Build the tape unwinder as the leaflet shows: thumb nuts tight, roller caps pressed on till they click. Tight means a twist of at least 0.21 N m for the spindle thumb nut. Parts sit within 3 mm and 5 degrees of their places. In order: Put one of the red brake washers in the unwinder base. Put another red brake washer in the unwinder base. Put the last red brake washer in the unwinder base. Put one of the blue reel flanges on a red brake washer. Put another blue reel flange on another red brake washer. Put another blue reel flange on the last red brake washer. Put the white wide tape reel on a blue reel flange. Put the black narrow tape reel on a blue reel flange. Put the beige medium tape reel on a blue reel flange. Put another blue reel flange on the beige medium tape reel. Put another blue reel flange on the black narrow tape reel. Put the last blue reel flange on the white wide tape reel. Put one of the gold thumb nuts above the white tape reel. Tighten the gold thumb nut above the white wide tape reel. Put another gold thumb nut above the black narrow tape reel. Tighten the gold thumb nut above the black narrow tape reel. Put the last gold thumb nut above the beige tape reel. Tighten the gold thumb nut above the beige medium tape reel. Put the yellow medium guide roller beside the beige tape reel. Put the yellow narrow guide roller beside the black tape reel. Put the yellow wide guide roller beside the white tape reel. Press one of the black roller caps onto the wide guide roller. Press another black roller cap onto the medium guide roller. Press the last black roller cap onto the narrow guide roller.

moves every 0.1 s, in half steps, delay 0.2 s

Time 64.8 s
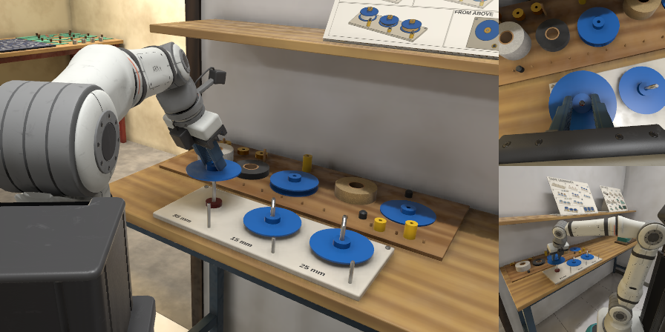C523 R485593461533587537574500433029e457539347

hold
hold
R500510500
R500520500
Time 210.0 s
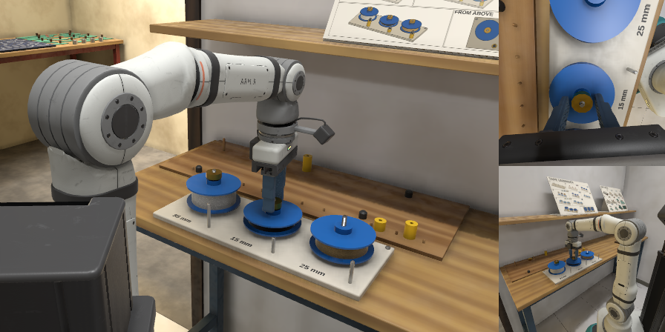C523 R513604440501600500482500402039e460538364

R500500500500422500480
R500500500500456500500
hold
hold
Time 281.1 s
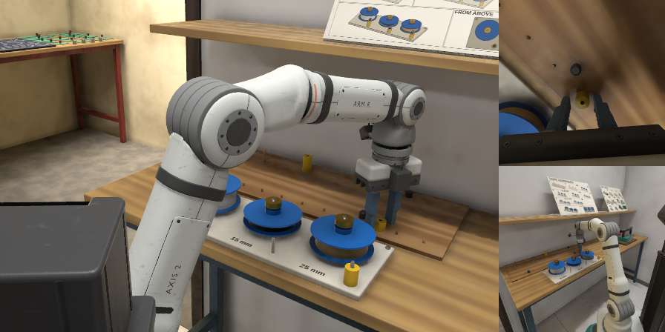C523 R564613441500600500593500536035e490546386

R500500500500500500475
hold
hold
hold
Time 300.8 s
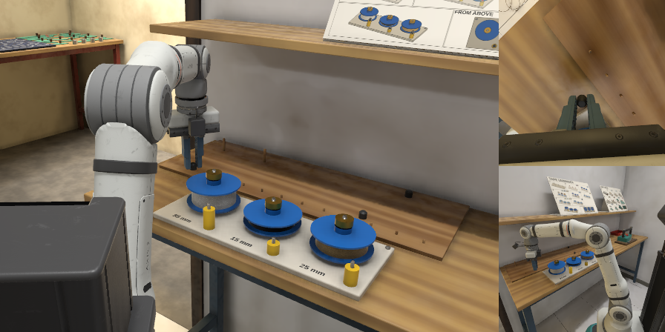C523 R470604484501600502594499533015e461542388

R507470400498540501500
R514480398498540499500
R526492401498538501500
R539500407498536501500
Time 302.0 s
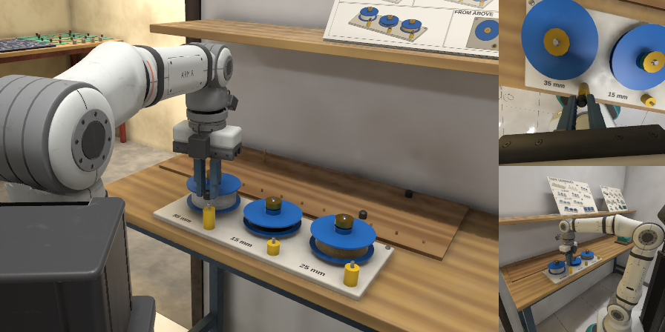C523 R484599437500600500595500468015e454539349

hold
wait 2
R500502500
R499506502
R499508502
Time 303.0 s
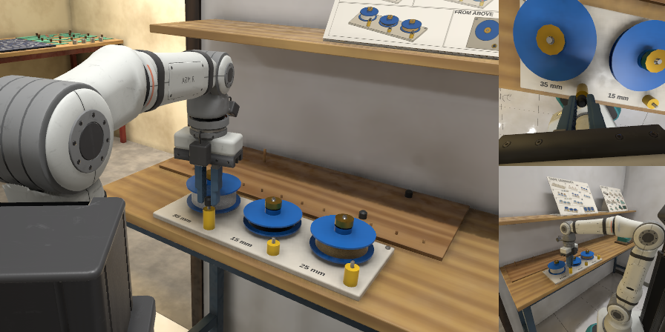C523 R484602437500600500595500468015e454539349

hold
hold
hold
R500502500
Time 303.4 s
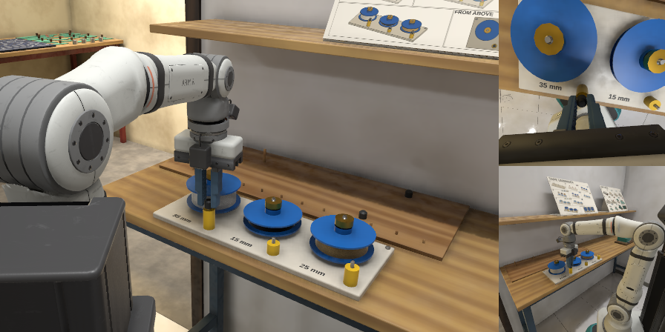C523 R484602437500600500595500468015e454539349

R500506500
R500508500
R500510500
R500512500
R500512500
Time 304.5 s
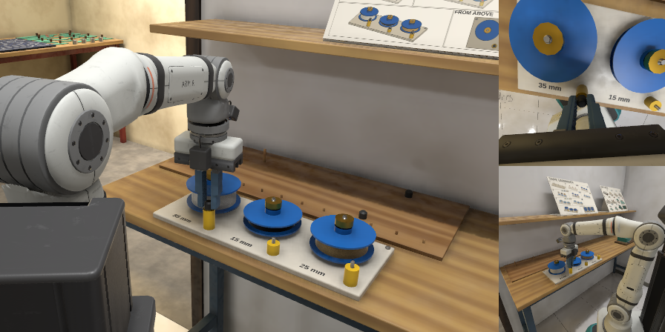C523 R484603437500600500595500468015e454539349

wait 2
R499498502500500500514
hold
R503490503
R509480507
R526472518502502499500
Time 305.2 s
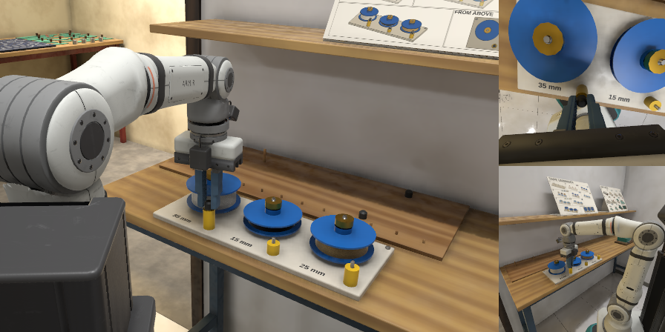C523 R484603437500600500595500468024e454539350

R546472530503504497500
R572482541505506495500
R588494548506506493500
R597504546508508494500
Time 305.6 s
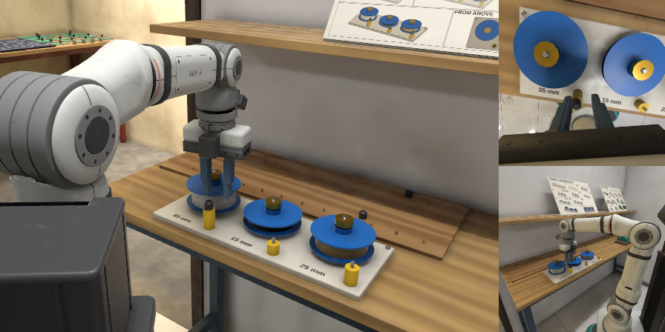C523 R491597442501600502594499466029e456538356

R600510543508508494500
R601518539508508494500
R600528537508506492500
R601532533508506492500
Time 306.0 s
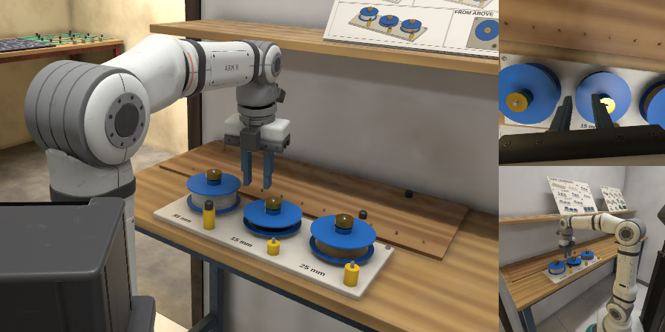C523 R511598451505600507592498461029e463539369

R601532531508508494500
R601532533508508494500
R601528533508508494500
R603520533507508496500
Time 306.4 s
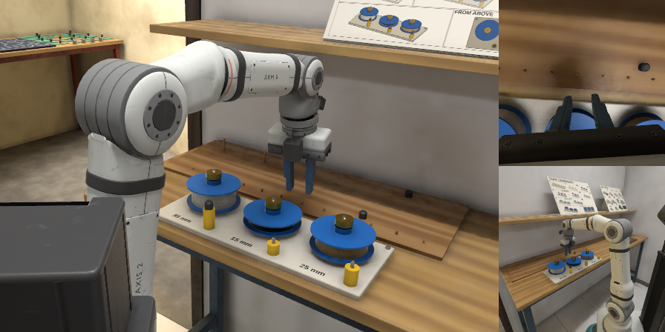C523 R533605458510599512590497456029e472541379

R602512535507506498500
R602508537507506498500
R602506537504508499500
R602502537504508499500
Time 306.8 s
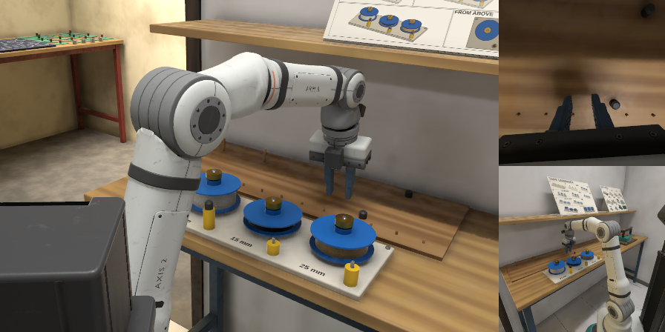C523 R554608465512598516587497451029e485546390

R600498537504506499500
R592494534504506499500
R585496530504506499500
R568498525
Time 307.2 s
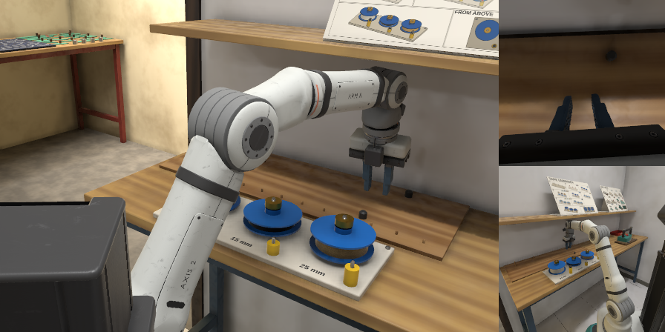C523 R575608473513597518585499447029e501556401

R553500519502504499500
R534502514
R520504510502502501500
R509502505
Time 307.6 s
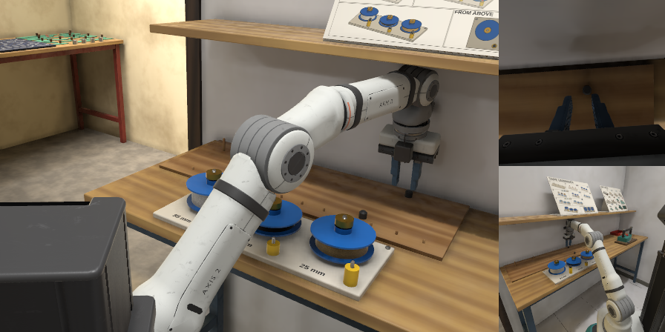C523 R589608477514597520583499444029e511566407

hold
hold
hold
R500510500
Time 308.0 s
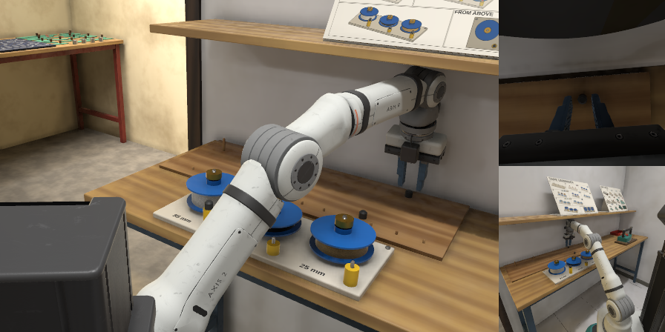C523 R591608478513597520583500444029e513568408

R498520499
R498524499
R500518500
R500510500
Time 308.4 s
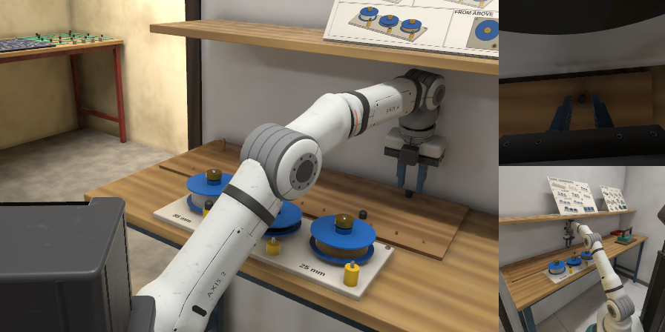C523 R591611478513597520583500444029e512567408

R500504500
hold
R500500500500500500471
hold
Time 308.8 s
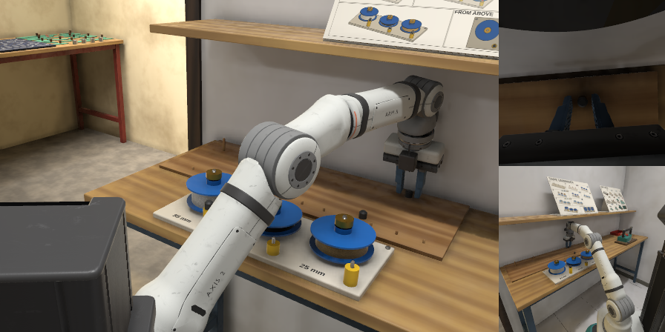C523 R591613478513597520583500444029e512567407

hold
hold
hold
hold
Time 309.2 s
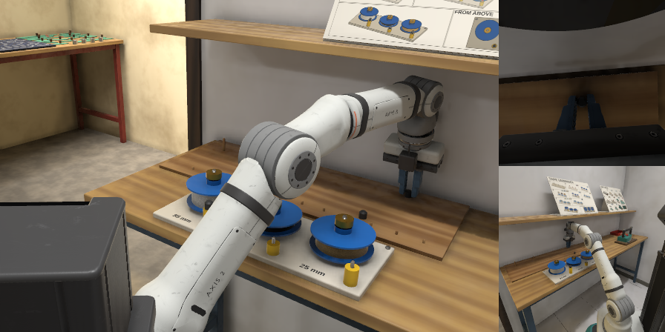C523 R591613478513597520583500444015e512567407

R500498500
R499490498
R496480493
R488476476
R477478456501498498500
R463484433501496498500
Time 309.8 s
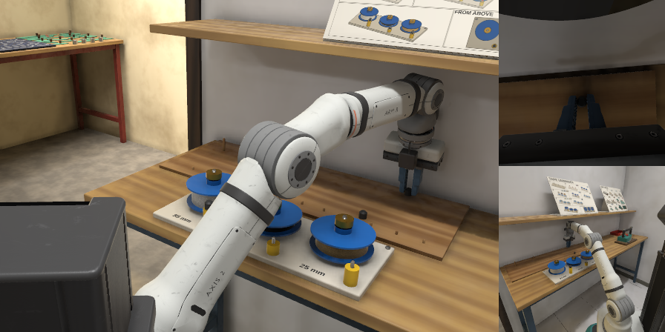C523 R590610477514597520583500444015e510565406

R453490418501496498500
R448494411501496498500
R449494409501496498500
R449492409500496500500
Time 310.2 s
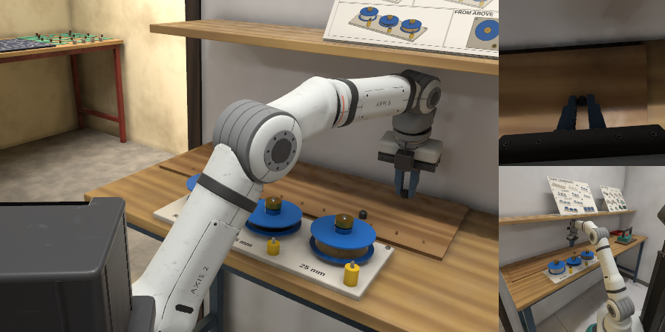C523 R582608463515597521584499446015e497551392

R449488409500496500500
R449478409499494502500
R450470411498494501500
R450466411498496501500
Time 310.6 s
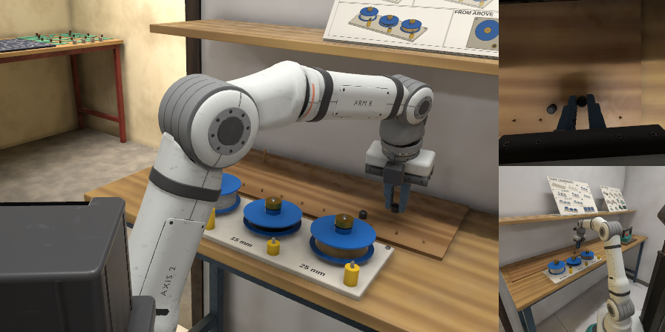C523 R571606443515596523586499448015e483542378

R450468413497496503500
R448474411497496503500
R446484412498496501500
R443492413498494501500
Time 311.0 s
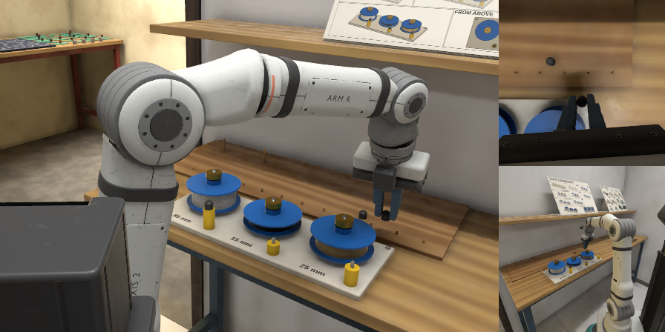C523 R560600425513597522587499452015e468539367

R444498418
R450502428498496501500
R457506438
R469512454498498501500
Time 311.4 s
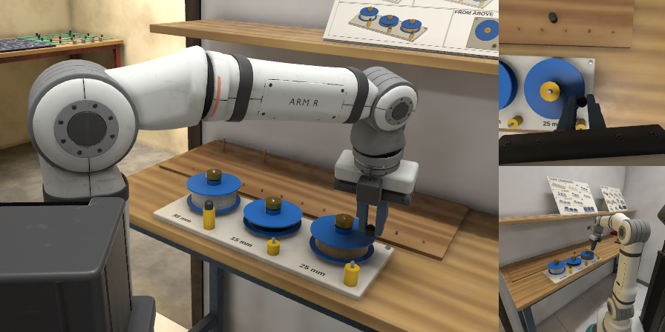C523 R548598407512597522589499454015e453538360

R480514469499498502500
R490512485
R497510495
hold
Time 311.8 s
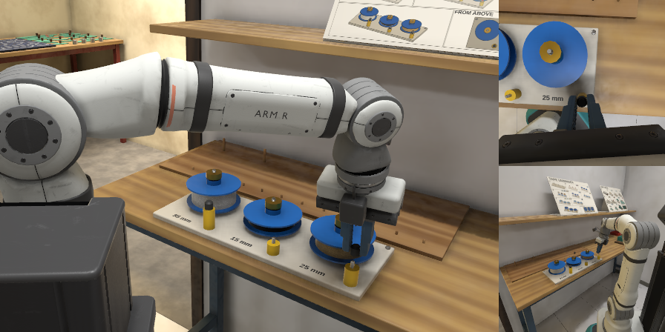C523 R542601398511597522590500456015e447539358

R500502500
hold
hold
R500502500
R500504500
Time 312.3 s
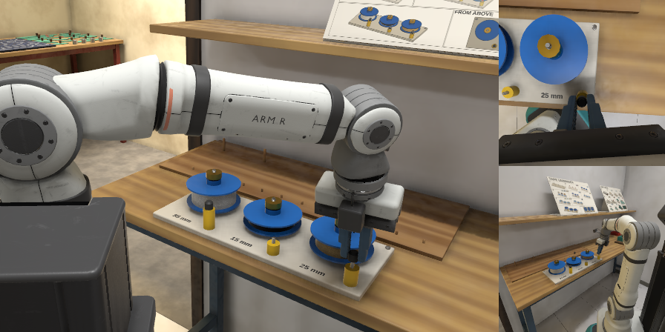C523 R541602398511597522590500456015e447539358

R500506500
R500508500
R500508500
R500508500
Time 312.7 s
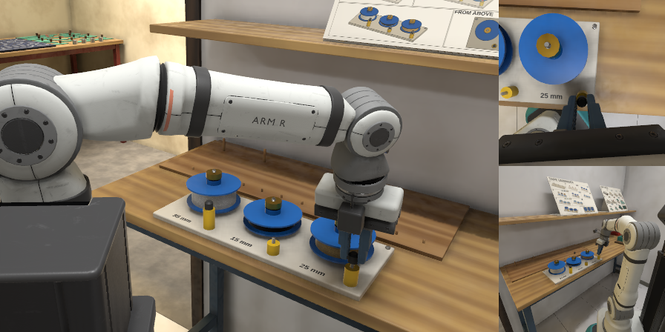C523 R541603398511597522590500456015e447539358

hold
hold
hold
R502502501
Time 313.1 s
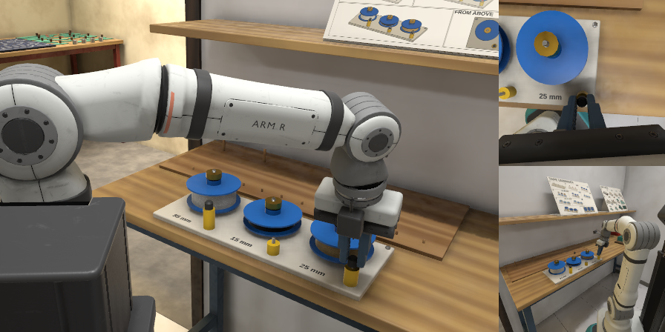C523 R541604398511597522590500456015e447539358

R502506501
R500508500
R500510500
R500512500
R500514500
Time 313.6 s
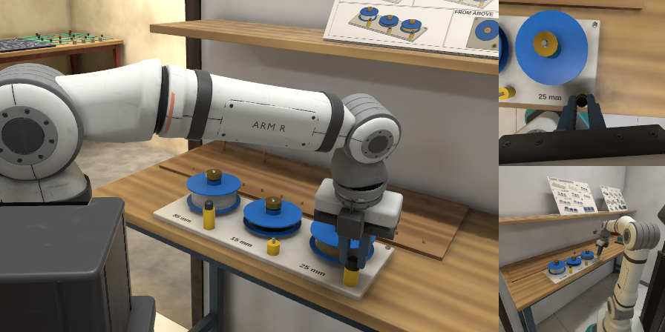C523 R542605398511597522590500456015e447539358

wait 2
R500506500
R500500500
R500498500
R500496500
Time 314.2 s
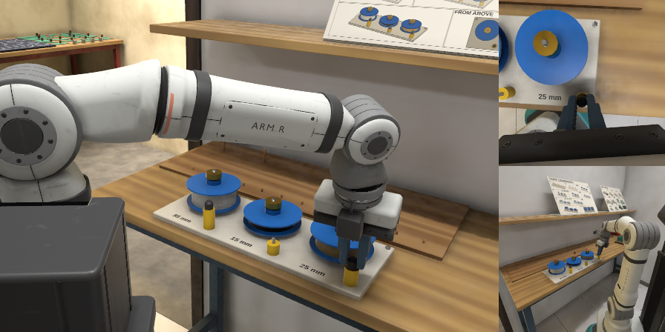C523 R541605398511597522590500456015e447539358

hold
R500494500
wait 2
R500498500500500500514
R501498502
R503490503
R508480508
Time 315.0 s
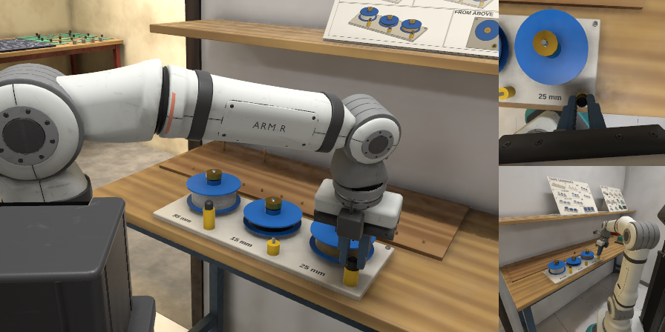C523 R541605398510597521590500456015e447539358

R522478525498500501500
R537480544
R552486560495502503500
R557488572495502503500
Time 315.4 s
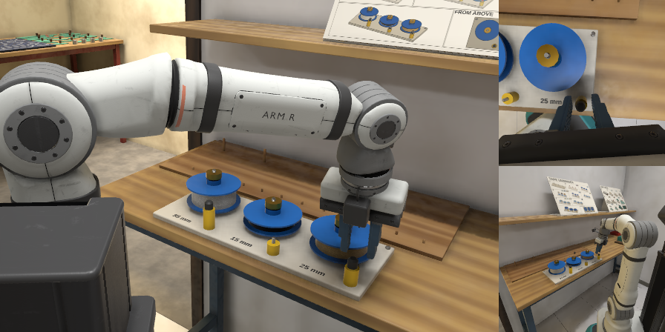C523 R546601403510597520590500456029e453538360

R553496586495502503500
R540500592495502503500
R526506593495502503500
R512516589495502503500
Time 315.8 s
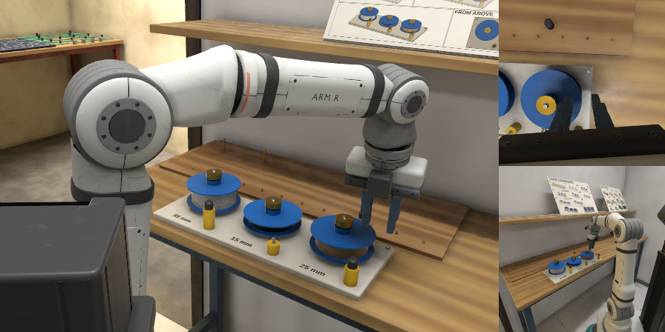C523 R557599420508598516589500454029e470539368

R500532581493500502500
R493544577493500502500
R492540573491500504500
R496526567488500505500
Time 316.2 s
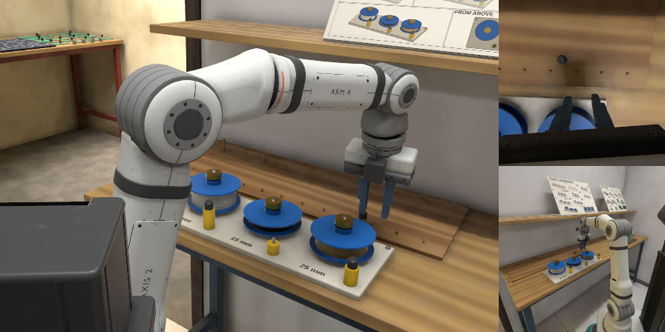C523 R558605438506599510589500454029e479542377

R503516557488500507500
R506506543490500506500
R507502527495500505500
R506502516497500503500
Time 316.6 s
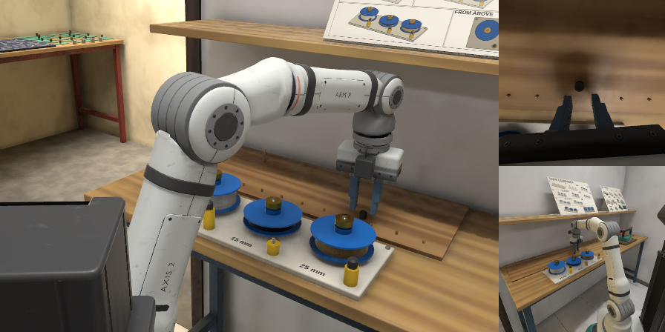C523 R558609450502600502589499454029e487546388

hold
R501500502
hold
hold
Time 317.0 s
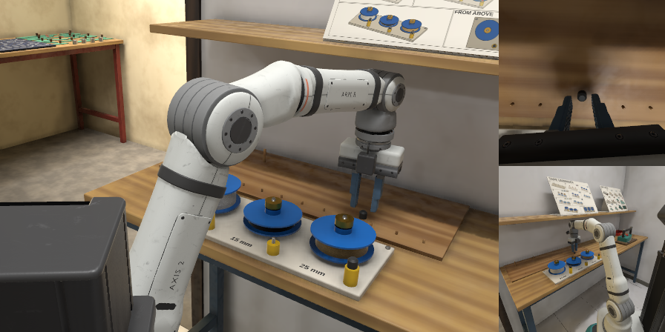C523 R559609452500600500589500454029e490547390

R500510500
R500520500
R500524500
R500518500
R500510500
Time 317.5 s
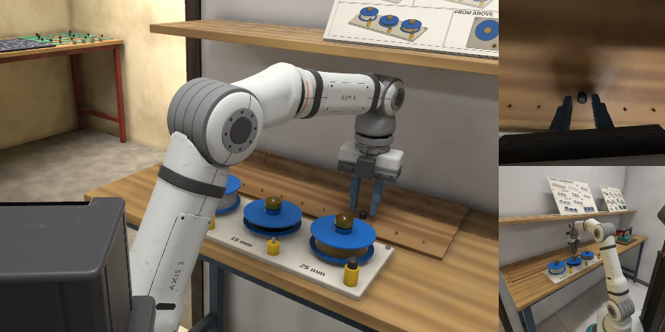C523 R559612452500600500589500454029e490547390

hold
hold
R500500500500500500471
hold
hold
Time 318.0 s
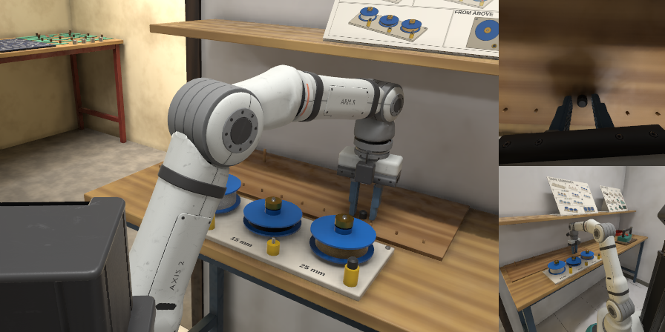C523 R559614452500600500589500454029e490547390

hold
hold
hold
R500498500
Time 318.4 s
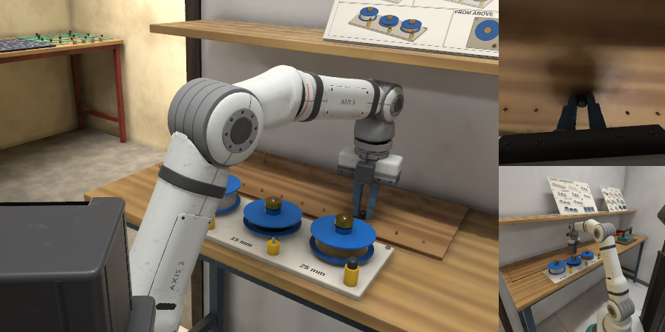C523 R559614452500600500589500454015e490548390

R498488499
R495478496
R479474488501500498500
R457478477
R432480468501502496500
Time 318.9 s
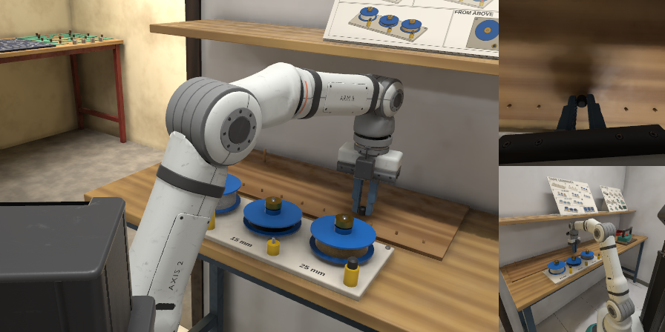C523 R557610451501600501589500454015e488546389

R417482462501502496500
R410474460501504498500
R412466458
R417468449499502502500
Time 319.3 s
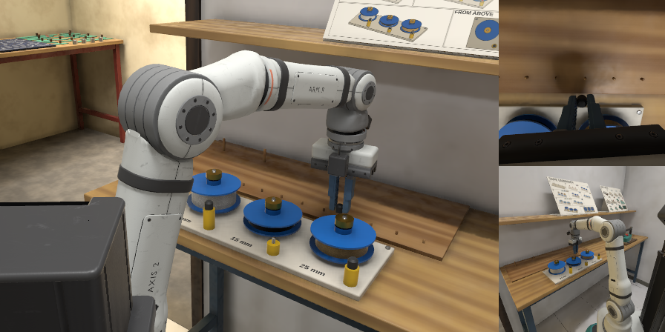C523 R541606444503600502588498452015e474541377

R422478438499504504500
R430488430
R438496426497504503500
R445502430
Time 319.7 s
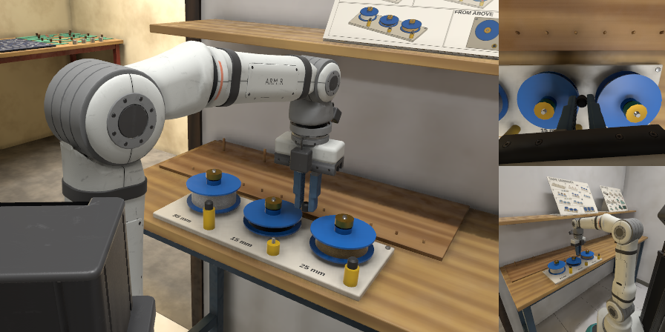C523 R524601432502600501587499450015e460538363

R454506441499502504500
R466510457499502504500
R477514471
R487514486
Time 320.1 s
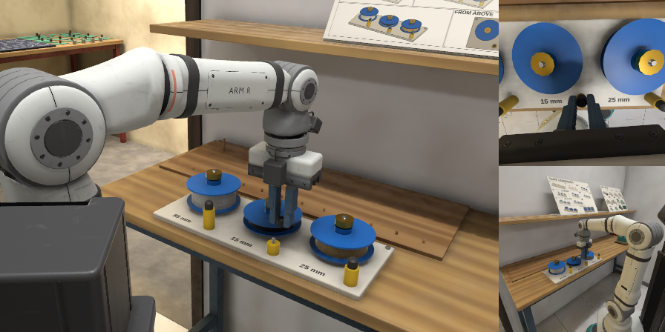C523 R514603419500600501586500449015e449539353

R495510495
hold
hold
hold
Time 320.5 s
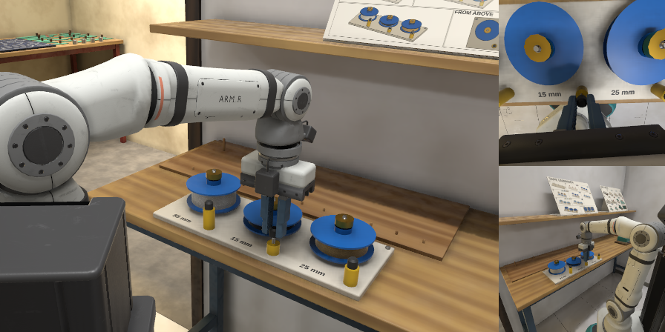C523 R512605417500600500586500448015e448539351

R499502502
R499506502
R500508500
R502508501
R502506501
R500506500
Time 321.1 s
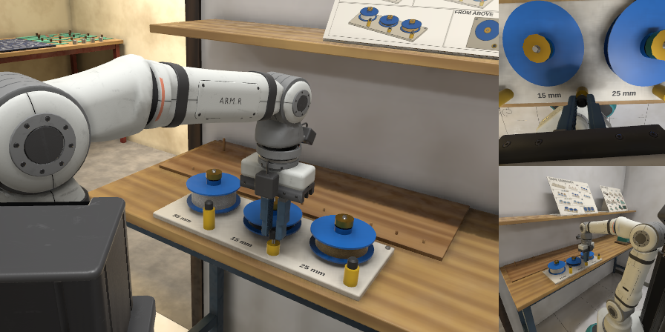C523 R512606417500600500586500448015e448539351

R500504500
hold
hold
R500504500
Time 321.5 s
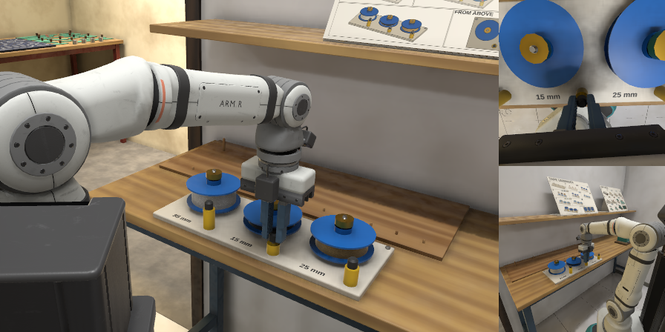C523 R513607417500600500586500448015e448539351

R500506500
R500508500
R500508500
R500510500
